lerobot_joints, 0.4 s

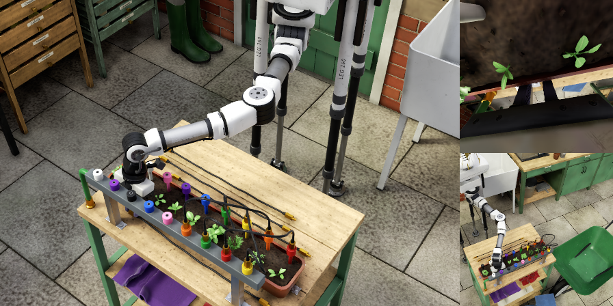R joints -12 90 94 58 94 77 144, 918 -211 881, 20 -6 -98, 21 98 -1, 23. Torso joints 637. Base. Camera 1743 505 2199, -63 -30 -72, -43 90 -1
{"j1.pos": -11.8, "j2.pos": 90.3, "j3.pos": 93.6, "j4.pos": 58.5, "j5.pos": 94.3, "j6.pos": 76.5, "j7.pos": 144.5, "grip.pos": 21, "t1.pos": 637.0, "forward.pos": 0.0, "left.pos": 0.0, "turn_left.pos": 0.0}

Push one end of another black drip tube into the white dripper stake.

{"j1.pos": -14.7, "j2.pos": 96.9, "j3.pos": 90.1, "j4.pos": 63.9, "j5.pos": 90.5, "j6.pos": 82.7, "j7.pos": 142.3, "grip.pos": 0, "t1.pos": 637.2, "forward.pos": -0.1, "left.pos": 0.2, "turn_left.pos": 0.0}
